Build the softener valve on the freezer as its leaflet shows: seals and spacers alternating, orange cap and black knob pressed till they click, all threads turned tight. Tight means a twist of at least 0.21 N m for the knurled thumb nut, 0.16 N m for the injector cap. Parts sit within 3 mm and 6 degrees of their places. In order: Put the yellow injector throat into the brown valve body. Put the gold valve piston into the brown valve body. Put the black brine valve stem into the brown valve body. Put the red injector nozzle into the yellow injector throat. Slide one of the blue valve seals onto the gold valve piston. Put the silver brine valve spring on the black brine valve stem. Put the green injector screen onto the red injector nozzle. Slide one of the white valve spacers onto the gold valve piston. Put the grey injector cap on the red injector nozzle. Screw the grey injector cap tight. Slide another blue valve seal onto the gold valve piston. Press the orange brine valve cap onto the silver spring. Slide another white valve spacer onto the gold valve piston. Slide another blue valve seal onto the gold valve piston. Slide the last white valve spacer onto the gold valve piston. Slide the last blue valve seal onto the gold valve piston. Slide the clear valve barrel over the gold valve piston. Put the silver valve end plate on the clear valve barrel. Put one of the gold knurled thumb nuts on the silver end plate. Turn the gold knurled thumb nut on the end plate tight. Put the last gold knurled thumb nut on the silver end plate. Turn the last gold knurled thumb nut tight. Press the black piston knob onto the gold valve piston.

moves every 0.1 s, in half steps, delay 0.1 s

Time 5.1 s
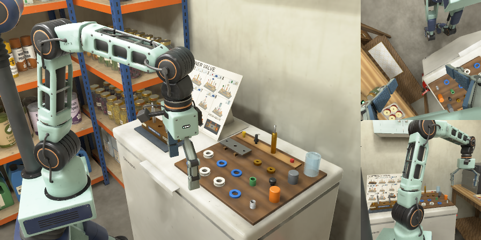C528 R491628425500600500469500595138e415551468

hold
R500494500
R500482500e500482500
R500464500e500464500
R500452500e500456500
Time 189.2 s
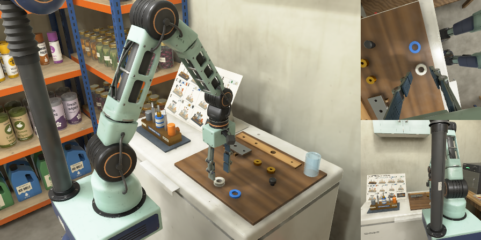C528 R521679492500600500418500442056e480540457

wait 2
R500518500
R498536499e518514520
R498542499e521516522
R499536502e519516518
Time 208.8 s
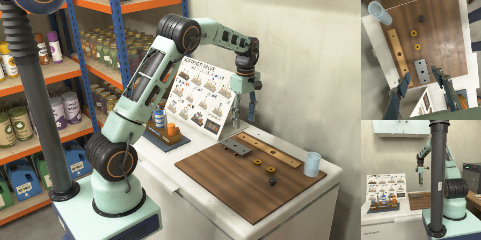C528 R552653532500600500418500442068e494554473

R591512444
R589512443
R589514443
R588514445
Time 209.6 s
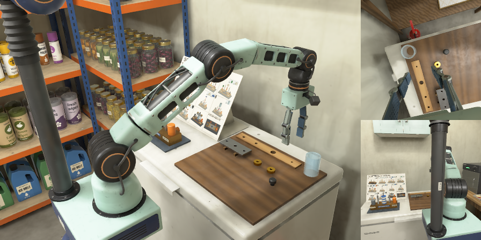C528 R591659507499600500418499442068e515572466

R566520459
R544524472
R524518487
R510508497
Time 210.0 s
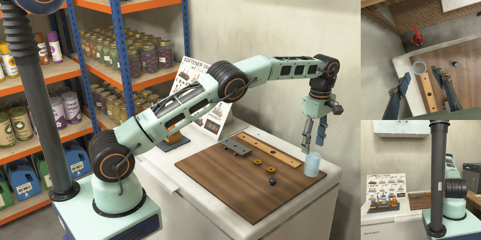C528 R604663499500600500418499442068e523586464

hold
hold
hold
hold
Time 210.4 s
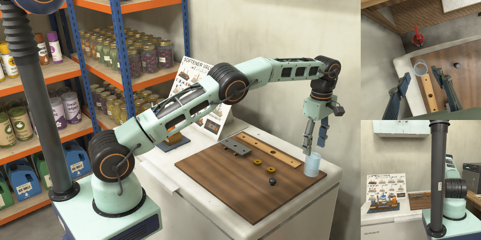C528 R604664499500600500418500442067e524587464

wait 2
R501516498
R502532497
R504542498
R501542498
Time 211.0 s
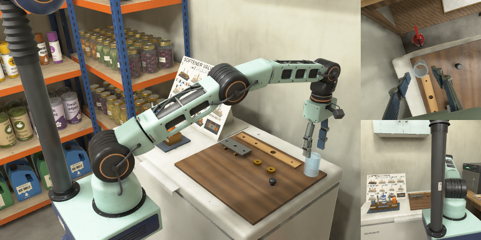C528 R605667499500600500418500442068e524588464

R500540500
R500532500
R500518500
hold
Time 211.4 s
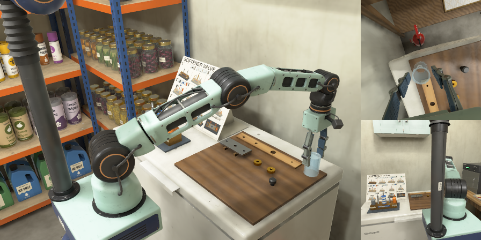C528 R605675499500600500418500442068e525591464

hold
R500500500500500500460
R500500500500500500460
R500500500500500500460
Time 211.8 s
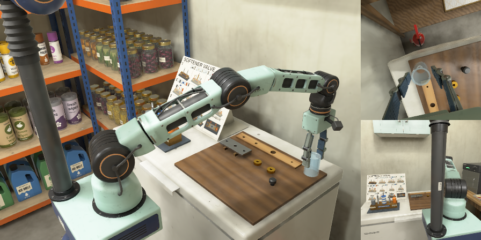C528 R605676499500600499418500442063e526591464

R500500500500500500460
R500500500500500500490
R500500500500500500490
R500496500500500500490
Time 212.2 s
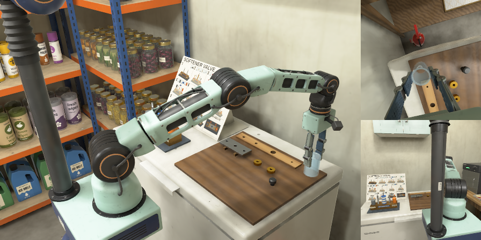C528 R605676499500600499418500442050e526591464

R499480502
R493460507
R468446521
R442444537
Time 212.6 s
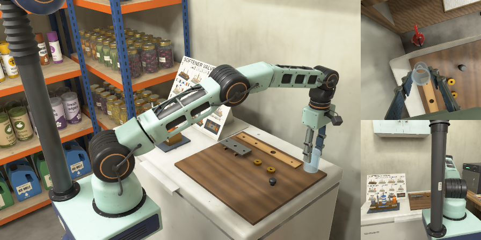C528 R603670500500600500418500442049e525589464

R421456549
R412470555
R408476557
R409476556
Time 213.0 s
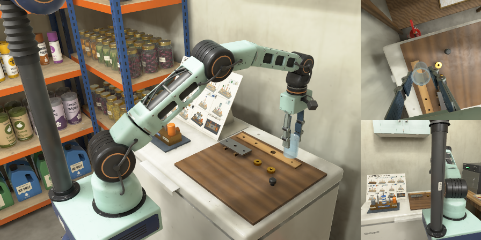C528 R586662511501600500418500442049e514571466

R409476556e447450519
R409476556e447458519
R411476557e451464517
R411476557e452468515
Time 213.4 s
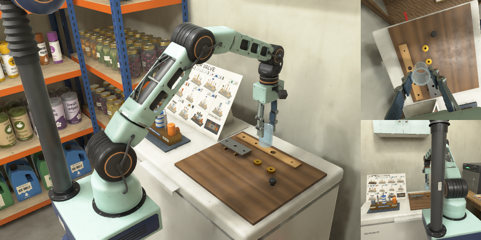C528 R566656524501600500418500443049e502560470

R411476557
R409476556
R411476557
R411476557
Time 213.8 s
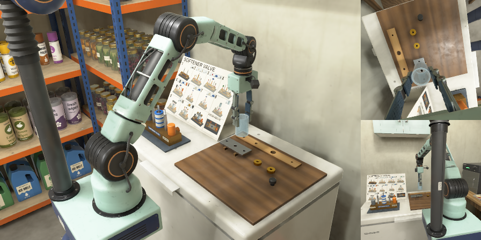C528 R546651536501600500418500443049e492553474

R408476557
R409476556
R411476557
R409478558
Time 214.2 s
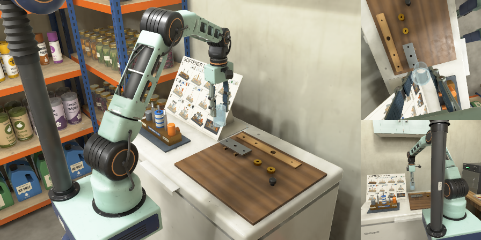C528 R526646549500600500418500442049e483550477

R409478558
R409476556
R409476556
R411476557
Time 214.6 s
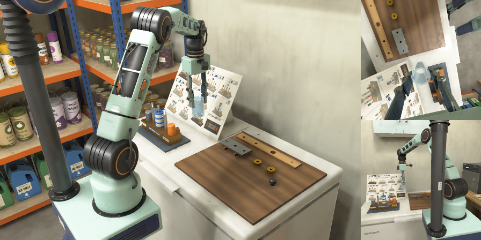C528 R505641562500600500418500443049e476549482

R411478557
R408478557
R408476557
R411478557
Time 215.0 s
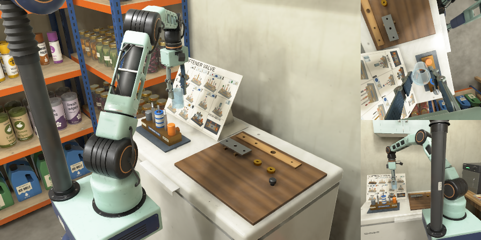C528 R485636575500600499418500442049e469552489

R415490555
R422504548
R448520532
R477530515
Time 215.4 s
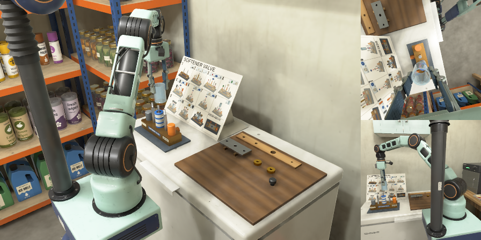C528 R467634586500600499418500442049e462558498

R494522505
hold
hold
hold
hold
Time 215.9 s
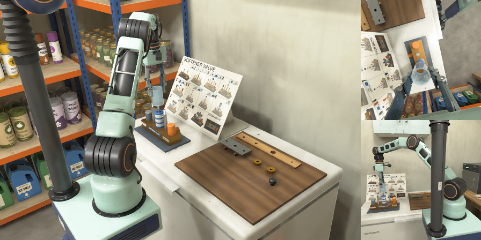C528 R466638587500600500418500442049e461559500

hold
hold
R501518498
R501536498
R500542500
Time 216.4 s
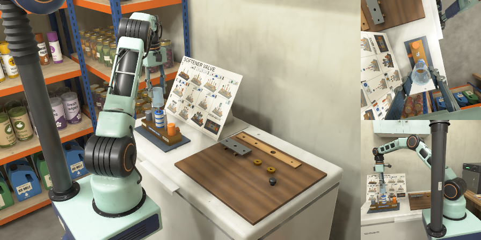C528 R466641587500600500418500442049e461559500

R500536500
R500526500
R500518500
R501524498
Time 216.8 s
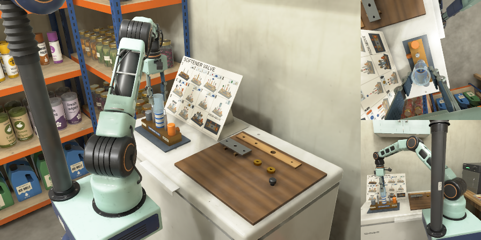C528 R466648587500600500418500442049e462561501

R501536498
R500542500
R500546500
R500550500
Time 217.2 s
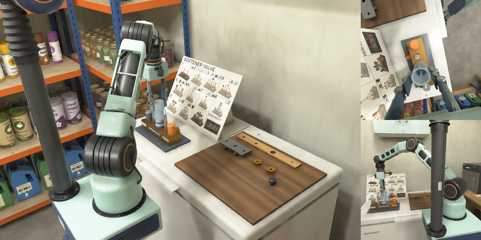C528 R466656587500600500418500442049e462562503

R500546500
R498536499
R500522500
R500510500
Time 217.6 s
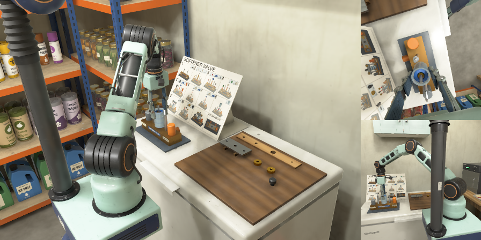C528 R466665587500600500418500442049e463565505

R500504500
hold
hold
R500500500500500500521
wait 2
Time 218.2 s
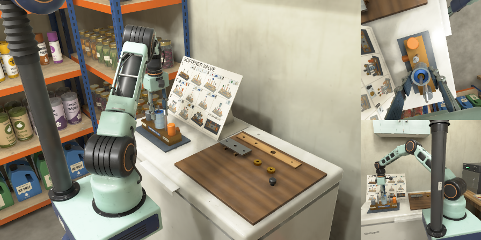C528 R466666587500600500418500442051e463566505

hold
hold
hold
R500490500
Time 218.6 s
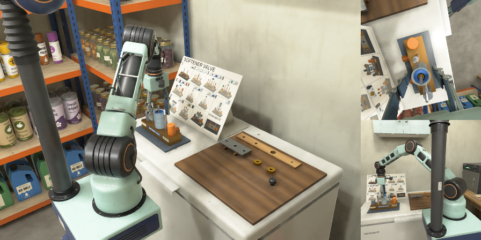C528 R466666587500600500418500442070e463566505

R500472500
R500446500
R500422500
R507414493
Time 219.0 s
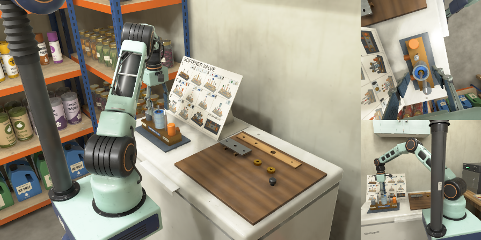C528 R466658587500600500418500442071e462563504

R523420482
R542448466
R562492448
R573524439
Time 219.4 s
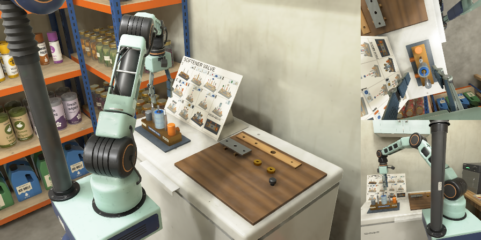C528 R472644581500600500418500442070e464557497

R576532438
R576534438
R576534438
R577536440
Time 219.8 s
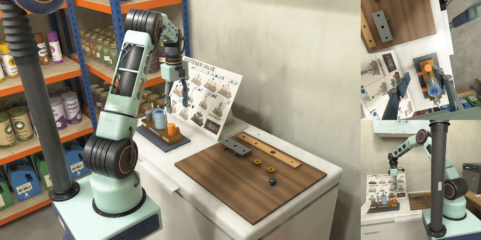C528 R489651567500600500418500442071e470551488

R579532444
R583532446
R585534450
R586534455
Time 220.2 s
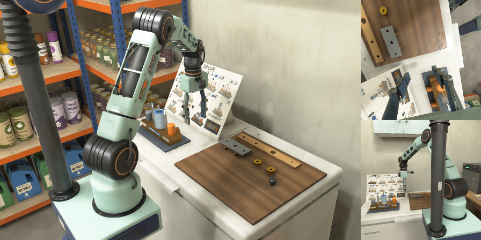C528 R507658555500600500418500442070e477550482

R590530463
R594528468
R595528477
R593534483
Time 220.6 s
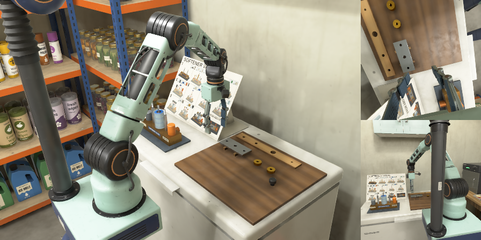C528 R527665547500600500418499442070e486554480

R583542488
R560546491e530536514
R532542496
R510530500
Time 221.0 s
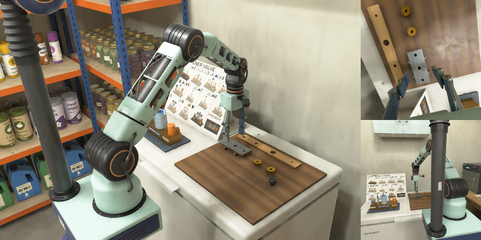C528 R543674544499600499418499442070e496562482

hold
hold
hold
R500500500
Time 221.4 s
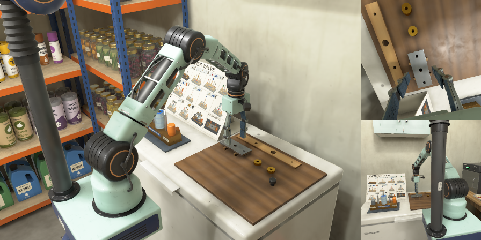C528 R543677544500600500418500442070e497564484

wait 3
R500518500
R502534501
R502540501
R502532501
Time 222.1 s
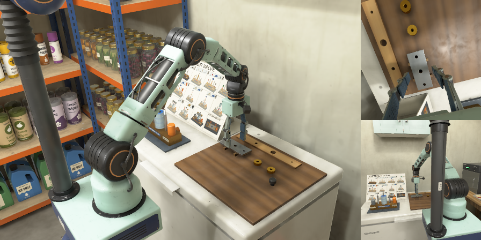C528 R543681544500600500418500442070e498566485

R500520500
hold
hold
hold
